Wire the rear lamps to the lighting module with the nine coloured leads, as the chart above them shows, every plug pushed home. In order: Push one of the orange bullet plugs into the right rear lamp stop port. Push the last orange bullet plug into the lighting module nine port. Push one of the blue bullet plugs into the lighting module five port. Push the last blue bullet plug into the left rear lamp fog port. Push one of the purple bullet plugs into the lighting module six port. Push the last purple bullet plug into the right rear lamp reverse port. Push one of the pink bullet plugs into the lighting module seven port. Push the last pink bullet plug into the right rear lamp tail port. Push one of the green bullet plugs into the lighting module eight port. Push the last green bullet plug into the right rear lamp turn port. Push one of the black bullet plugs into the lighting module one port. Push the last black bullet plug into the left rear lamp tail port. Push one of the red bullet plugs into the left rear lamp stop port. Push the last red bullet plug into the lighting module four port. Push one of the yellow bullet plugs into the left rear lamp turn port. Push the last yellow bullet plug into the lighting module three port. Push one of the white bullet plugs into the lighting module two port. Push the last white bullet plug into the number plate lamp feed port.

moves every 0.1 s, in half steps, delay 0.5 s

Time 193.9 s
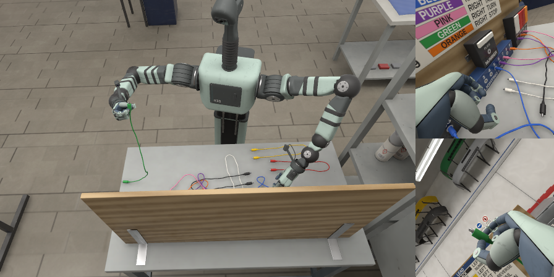C554 R427688421591468473466484407001t514530590i515549591m505538553r491536547e401732525 L567773386463591520547500588010t514477591i514444592m505464563r492466556e623675433

R557592438527508525500
R568580430523512523500
R576570427519516521500
R584560429517522520500
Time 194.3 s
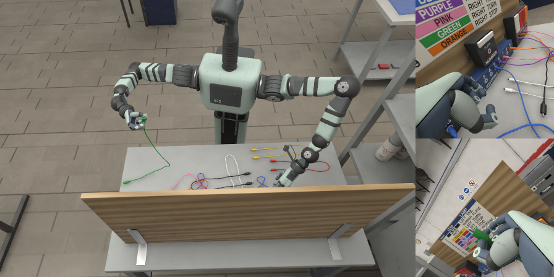C554 R434712421597490478479512403001t514530589i515549591m505538553r491536547e401727527 L567773386463591520547500588010t514477591i514444592m505464563r492466556e623675433

R592552429514526520500
R599546433513526518500
R605542437511526516500
R607540447510528515500
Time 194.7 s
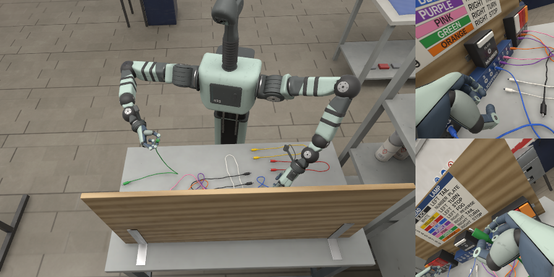C554 R447730407595510470469525408001t514530589i515549591m505538553r491536547e394716514 L567773386463591520547500588010t514477591i514444592m505464563r492466556e623675433

R609540458512526514500
R599538470512524511500
R584534478511522509500
R576534483510520510500
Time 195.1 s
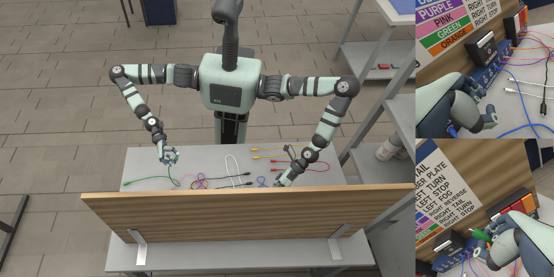C554 R466742392586527457450528418001t514530589i515549591m505538553r491536547e393700483 L567773386463591520547500588010t514477591i514444592m505464563r492466556e623675433

R566536486512522511500
R555542488517526510500
R548546491520530511500
R536558492524536513500e651518450
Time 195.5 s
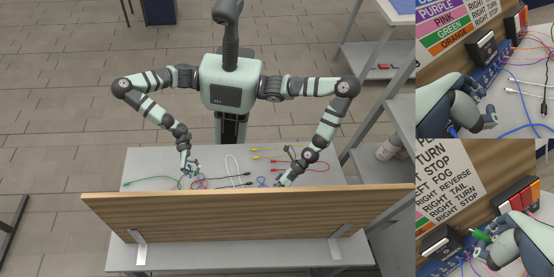C554 R484750385576537447436530429001t514530589i515549591m505538553r491536547e406690456 L567773386463591520547500588010t514477591i514444592m505464563r492466556e623675433

R513580494534548513500e638528467
R489602495542556512500e606552474
R475614496546558507500
R471616486541550503500
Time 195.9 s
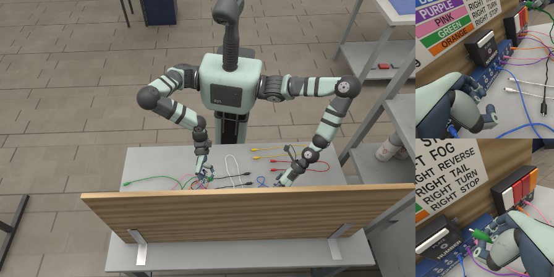C554 R497758381565548440424531442001t514530589i515549591m505538553r491536547e437682433 L568773386463591520547500588010t514477591i514444592m505464563r492466556e623675433

R479608471527532500500
R490592461512514499500e523584491
R497570461503504500500e517572496
R498546470500502500500
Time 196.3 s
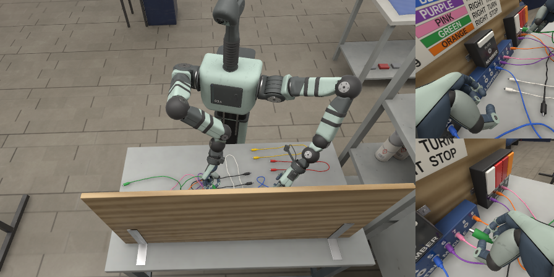C554 R497780379535570438407533485001t514530589i515549591m505538553r491536547e467693424 L568773386463591520547500588010t514477591i514444592m505464563r492466556e623675433

R499520484
Ri504483489
Rt503513493i503487492m500500499
Rt502508496i502491495r500500499
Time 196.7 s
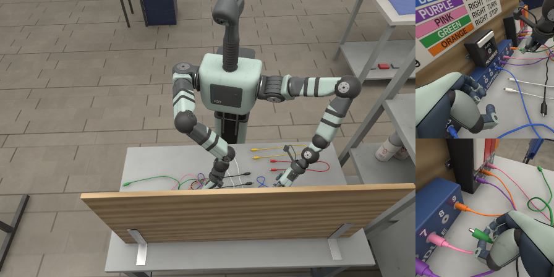C554 R494798373526578443406534504001t514530589i515549591m505538553r491536547e471706422 L568773386463591520547500588010t514477591i514444592m505464563r492466556e623675433

Rt502508497i502491496
hold
R497498500i501491495r500500501
hold
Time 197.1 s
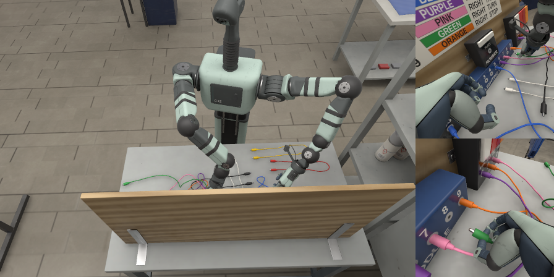C554 R494803369526578443406534504001t514530589i515549591m505538553r491536547e473712422 L568773386463591520547500588010t514477591i514444592m505464563r492466556e623675433

hold
hold
R496498488504502499500
R495498472509504499500
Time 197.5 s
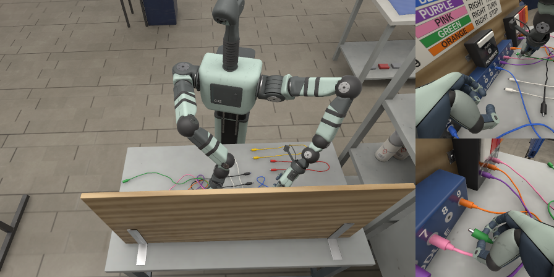C554 R494803369526578443406534504002t514529590i516550592m505538552r491536546e473712422 L568773386463591520547500588010t514477591i514444592m505464563r492466556e623675433

R495498465510506500500
R496498466509504499500
R498498472
R499498481502502499500
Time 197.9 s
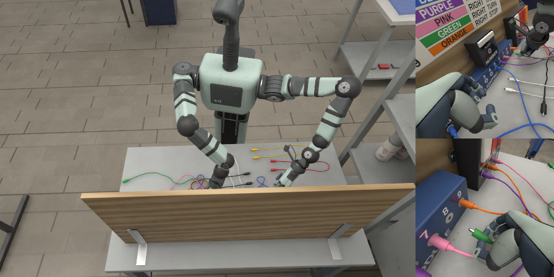C554 R494803369526578443406534504002t514529590i515549592m505538552r491536547e473712422 L568773386463591520547500588010t514477591i514444592m505464563r492466556e623675433

R498498490t502510495i502490494m500500501e511520502
R497496492t502509496i502491495e506518501
R497498495
Rt502511495i502489494
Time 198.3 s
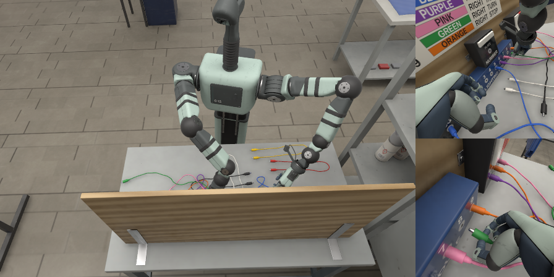C554 R493803360525582448407534510002t514529590i515549592m505538552r491536547e477715422 L568773386463591520547500588010t514477591i514444592m505464563r492466556e623675433

Rt502513494i502487493
Rt503515492i503486491
Rt504517490i504483489
R497494495498502501500t504518489i503482487
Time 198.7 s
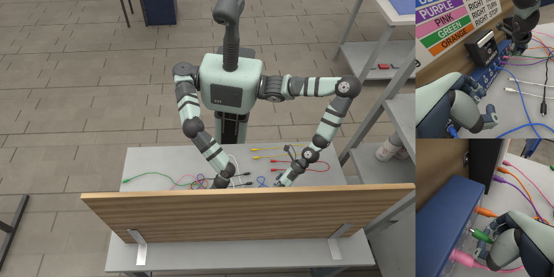C554 R493803359524582448407534510002t514529590i515549592m505538553r491536547e478717423 L568773386463591520547500588010t514477591i514444592m505464563r492466556e623675433

R495490493498504501500
R497490495
hold
hold
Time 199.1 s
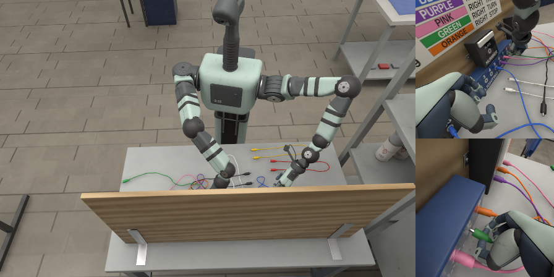C554 R493803358524582448407534511001t514530589i516550592m505538553r491536547e478717423 L568773386463591520547500588010t514477591i514444592m505464563r492466556e623675433

hold
R494490492496502501500
R494488487494504502500
R494488485492504503500
